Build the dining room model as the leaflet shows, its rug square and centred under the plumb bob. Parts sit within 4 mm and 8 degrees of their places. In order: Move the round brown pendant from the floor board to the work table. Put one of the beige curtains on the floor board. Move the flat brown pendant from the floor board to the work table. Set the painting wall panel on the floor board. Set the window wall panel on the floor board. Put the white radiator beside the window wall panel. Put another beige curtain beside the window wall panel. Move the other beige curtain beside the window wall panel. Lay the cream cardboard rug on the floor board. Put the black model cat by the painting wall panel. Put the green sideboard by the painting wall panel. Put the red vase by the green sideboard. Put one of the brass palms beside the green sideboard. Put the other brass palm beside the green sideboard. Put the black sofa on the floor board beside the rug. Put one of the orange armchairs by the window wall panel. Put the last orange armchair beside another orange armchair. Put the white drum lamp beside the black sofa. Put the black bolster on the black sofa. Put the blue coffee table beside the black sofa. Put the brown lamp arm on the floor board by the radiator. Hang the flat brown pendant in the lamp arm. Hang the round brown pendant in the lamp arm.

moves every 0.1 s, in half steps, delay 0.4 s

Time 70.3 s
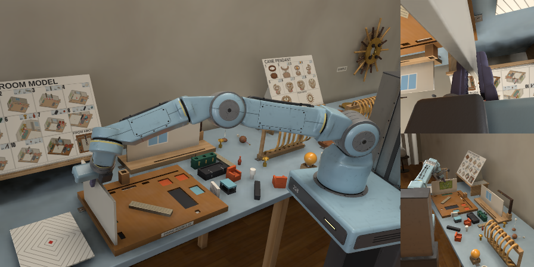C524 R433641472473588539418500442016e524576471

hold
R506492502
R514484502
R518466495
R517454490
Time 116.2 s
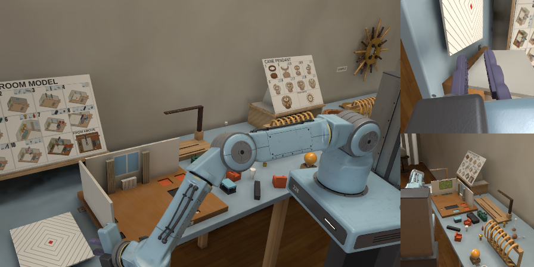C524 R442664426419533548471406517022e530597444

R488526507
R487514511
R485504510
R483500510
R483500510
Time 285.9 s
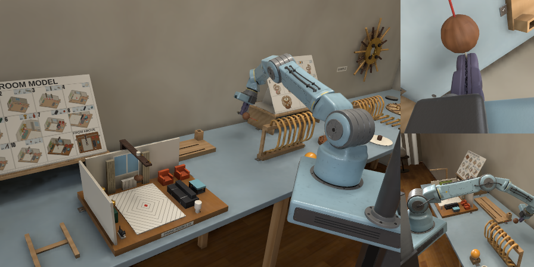C524 R563638642465589470421455458001e589564583

R434492386503466540500
R432492384507466543500
R434492385509468544500
R434492385508468546500
R432492384512470549500
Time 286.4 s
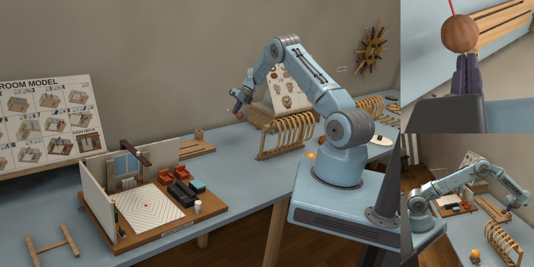C524 R549633617451577460450438440001e588545574

R434492386513472549500
R434490385515474552500e515498506
R434490386515476552500e513508512
R437492389515480550500e505516514
R436492387518484548500e494524513
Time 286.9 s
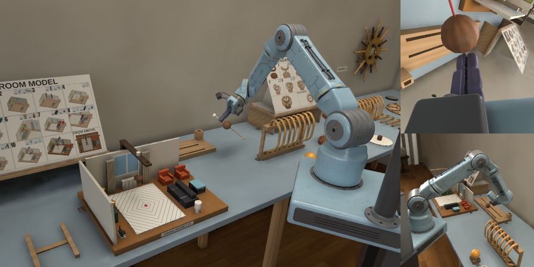C524 R529631583433555450504435424001e590537570

R436492387518486548500e491532516
R436492387516488548500e483540518
R435492389516490546500e472548517
R434492386517494544500e463554513
R436492387516496540500e453556506
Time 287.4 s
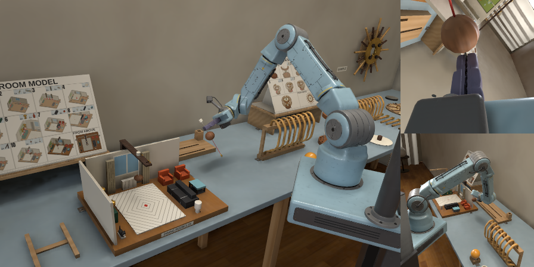C524 R511628552423530444543459419001e590541573

R436492387515498535500
R436494387514498533500
R437496389511500528500
R438498392507500519500
R442502401504500509500e425530455
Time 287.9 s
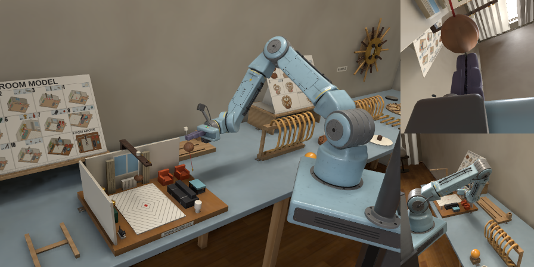C524 R495626524419510443556488418001e578554574

R443522422e433542459
R448544446
R456550465
R467546478
R482530491
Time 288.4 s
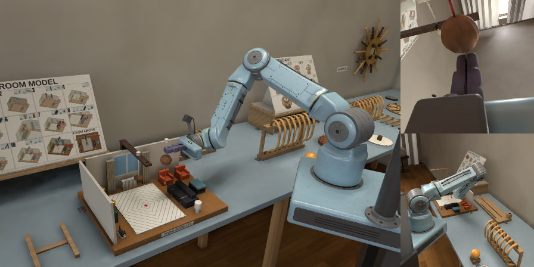C524 R477629496418501442558502418001e558565564

R494512498
hold
hold
R499504498504500501500
R497506495506500500500
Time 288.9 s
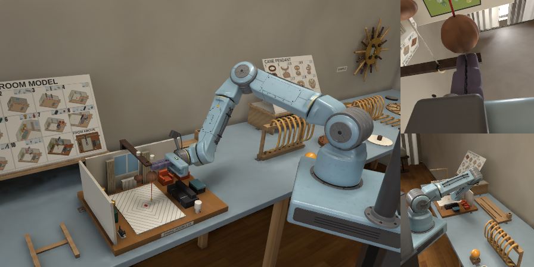C524 R471636492418501443557502418001e550575559

R493504494
R493502494
R489500493
R486500490
R484500489
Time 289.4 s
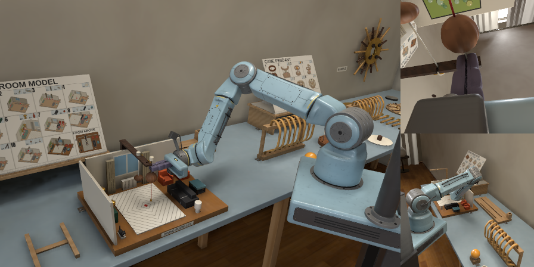C524 R470637491418503443557504418001e549574558

R486500490
hold
R499500498
R500504500
R498508499
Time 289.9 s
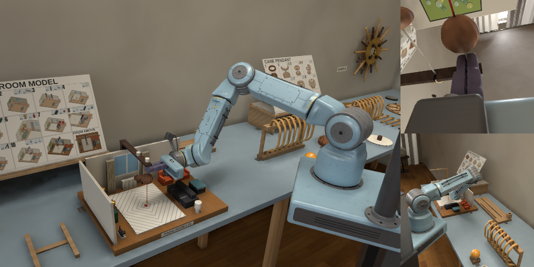C524 R467637488418503443557504418001e547575555

hold
hold
hold
R499500502500500500510
R499500502500500500507
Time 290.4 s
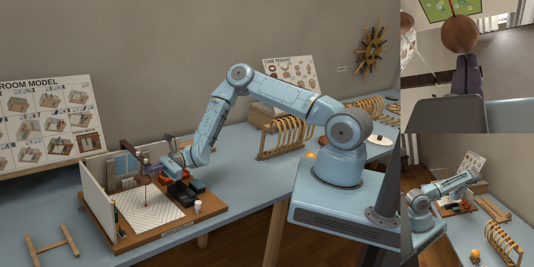C524 R467638488418503443558504418001e546576555

hold
hold
hold
hold
hold
hold
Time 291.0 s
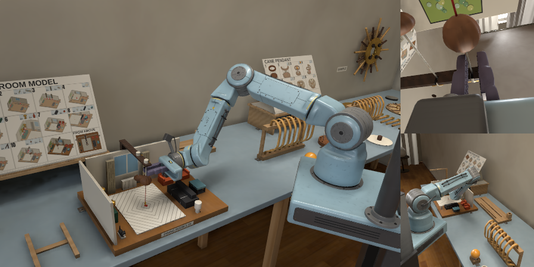C524 R467638488418503443558504418013e547576555

hold
hold
hold
hold
hold
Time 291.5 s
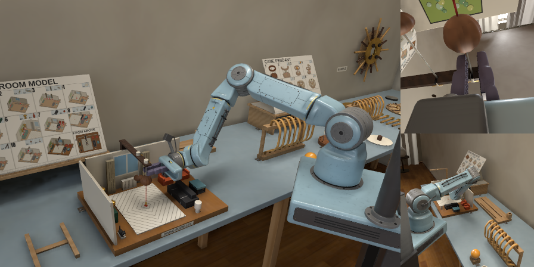C524 R467638488418503443558504418013e547576555

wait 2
R503500505
R507498512
R518498517
R526496519500500500513e521494522
R527486514e521488520
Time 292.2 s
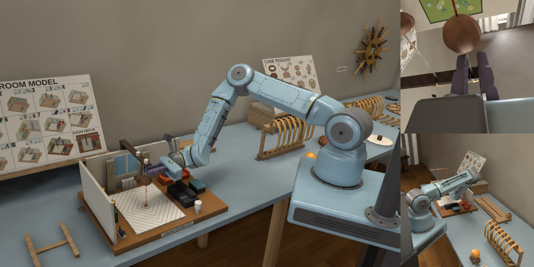C524 R467638489418503443558504418013e547576555

R522470504e518472511
R513440499e516444500
R505414497e521420493
R498400493502496501500e525408486
R494400484503488503500e522416479
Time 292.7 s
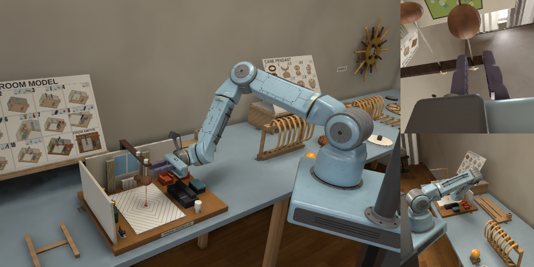C524 R472636492418503443557504418026e551572560

R491412473509472506500e517436482
R490434462514460508500
R486456459519454505500e488464461
R485472455522450502500e470456429
R487482455523450500500e459454406
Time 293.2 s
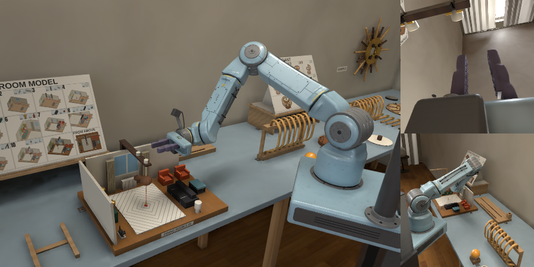C524 R472610489425503434566508425026e557551556

R488490453528448497500e454460388
R488498451536444495500e449472374
R487502451543442493500e449488374
R488506453550444491500e453506390
R489510458556448493500
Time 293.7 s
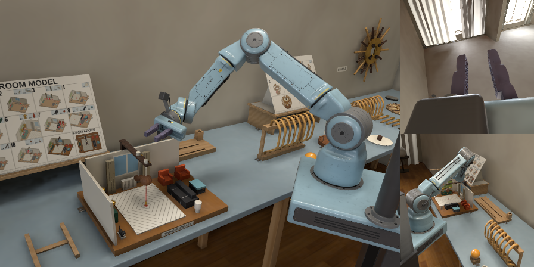C524 R469603477461519410591521464026e549540536

R486514461561452496500
R482514460569456498500
R480514461574462504500
R477512463576468510500
R475512464576474519500
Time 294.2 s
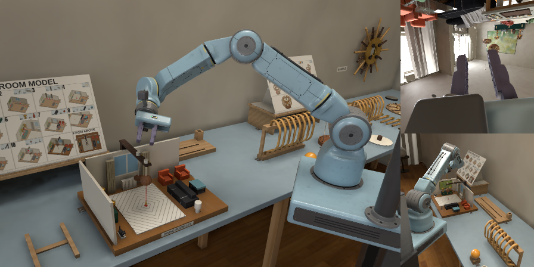C524 R466603467504558418597518518026e537542507

R469512461576480527500
R466510458573484535500
R463516455569488542500
R461528452557492541500
R465546453540494534500
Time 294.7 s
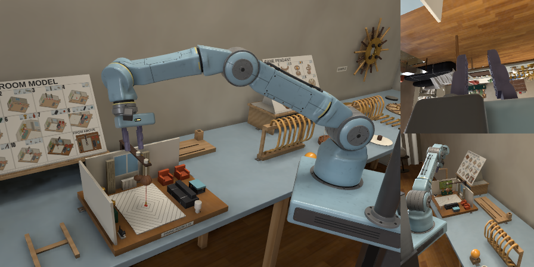C524 R459606457514597478586500552026e533550476

R471578461521496520500
R481600470
R489602489
R496586501
R499548504
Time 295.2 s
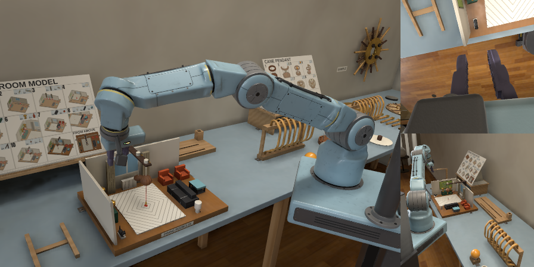C524 R450612444481594528582499558026e536558453

R499516502
hold
hold
R498516506
R495530509
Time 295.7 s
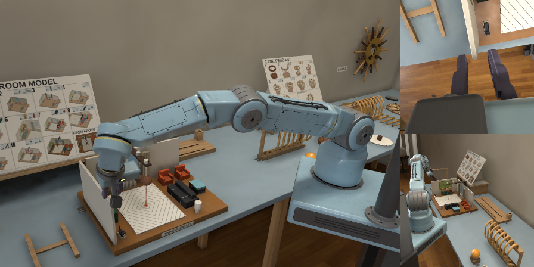C524 R447632442480594529581500558026e534568452

R493536511
R493530511
R500518508
R507506506500500500493
R509498505
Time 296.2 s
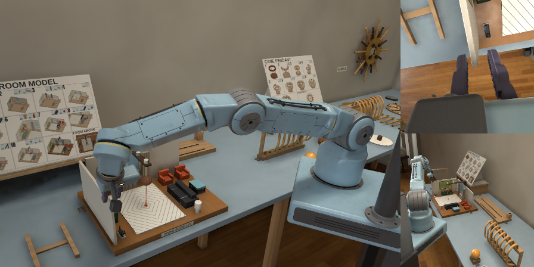C524 R446637444480594529581500558026e533571453

R509500505500500500492
R507500506
R505498504
hold
hold
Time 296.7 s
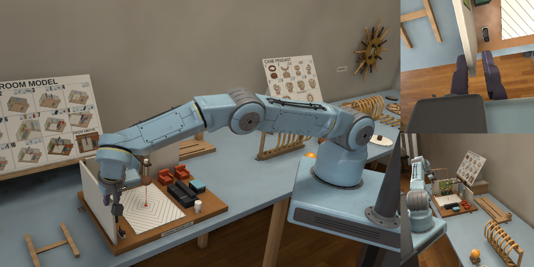C524 R448639446480594529582500558014e533569453

hold
R500500500500500500497
hold
hold
R500500500500500500511
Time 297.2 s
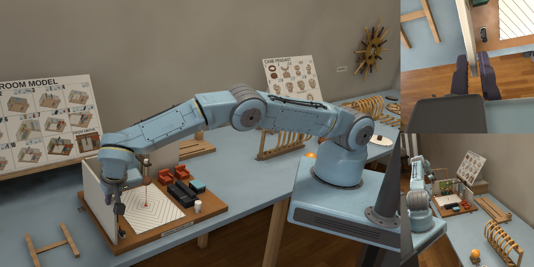C524 R448639446480594529582500558014e534567453

hold
hold
hold
hold
hold
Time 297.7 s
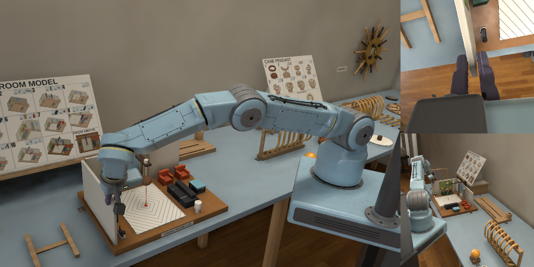C524 R448639446480594529582500558023e534567453

R497492495
R497482489500500500508
R502466486
R506450487
R507432489
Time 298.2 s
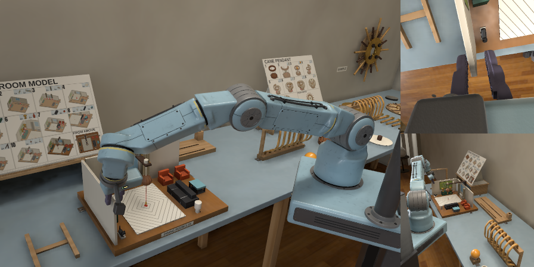C524 R448638445480594529582500558022e533568453

R507424489
R508426488
R508436488
R504464493
R501488498
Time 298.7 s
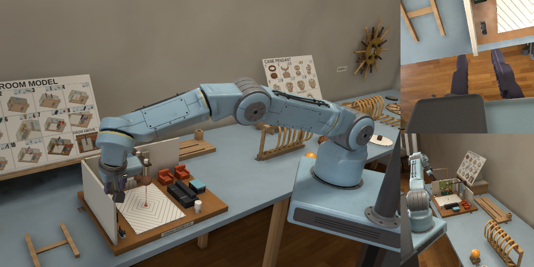C524 R450622442480594529582500558030e536561452

hold
hold
hold
hold
hold
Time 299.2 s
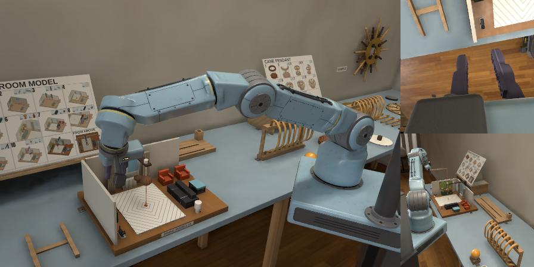C524 R450615441480594529582500558030e537558451

hold
hold
hold
hold
hold
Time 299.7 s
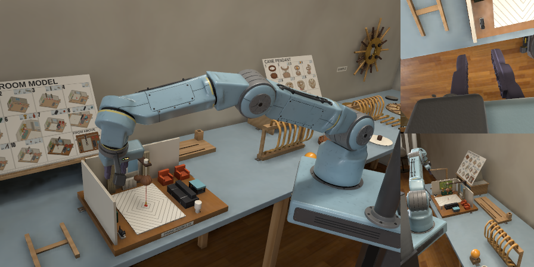C524 R450615441480594529582500558030e537558451

hold
hold
hold
hold
hold
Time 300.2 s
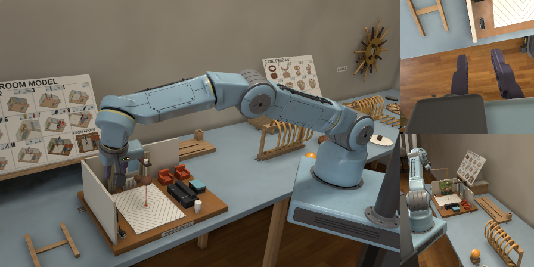C524 R450615441480594529582500558030e537558451

done
